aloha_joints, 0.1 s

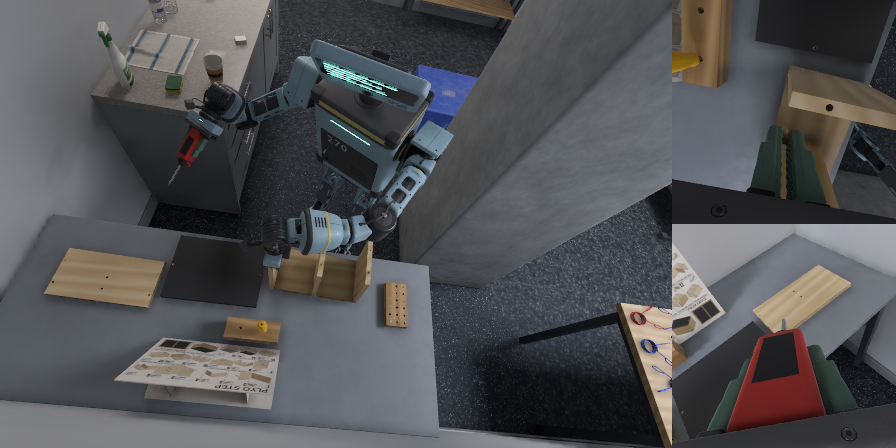R joints 40 42 9 128 41 -97 19, 492 -399 1159, 82 0 -58, -1 -100 0, 42. L joints 103 7 -81 54 83 -97 -15, 594 66 1066, 1 2 -100, -88 -48 -2, 6. Torso joints 493. Base. Camera 888 329 2058, -47 -17 -87, -57 81 15
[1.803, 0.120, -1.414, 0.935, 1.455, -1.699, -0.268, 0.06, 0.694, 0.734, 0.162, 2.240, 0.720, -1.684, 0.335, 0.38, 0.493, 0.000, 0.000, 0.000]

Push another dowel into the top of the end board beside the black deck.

[1.806, 0.100, -1.413, 1.027, 1.470, -1.712, -0.156, 0.00, 0.696, 0.734, 0.162, 2.242, 0.721, -1.686, 0.336, 0.29, 0.493, 0.000, 0.000, 0.000]
